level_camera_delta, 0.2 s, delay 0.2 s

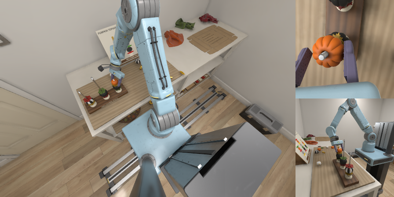R -248 558 437, -35 83 -42, -77 0 63, 58. Camera 703, 0 89 46, 100 0 0

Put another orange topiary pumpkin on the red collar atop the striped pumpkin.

R496499503500500500500
